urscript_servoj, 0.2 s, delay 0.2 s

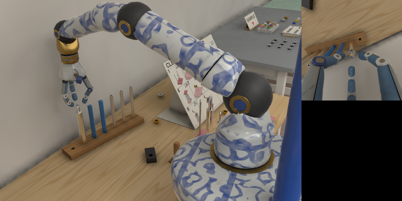R joints 7 59 -11 52 11 69 -38, 670 -120 215, 0 1 -100, 93 38 1, 36, tips 0 -26 147, 23 13 147, -23 13 147. Torso joints 584. Base. Camera -45 716 785, 39 -78 -48, -90 -42 -5
servoj([0.1177, 1.0331, -0.1905, 0.9105, 0.1901, 1.2117, -0.6684])
rq_move(190)
set_thumb([0.000, -0.026, 0.147])
set_index([0.023, 0.013, 0.147])
set_middle([-0.023, 0.013, 0.147])
set_torso([0.584])
set_base([0.000, 0.000, 0.0000])

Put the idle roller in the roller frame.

servoj([0.1217, 1.0896, -0.1818, 0.9200, 0.1932, 1.1446, -0.6716])
rq_move(189)
set_thumb([0.000, -0.027, 0.147])
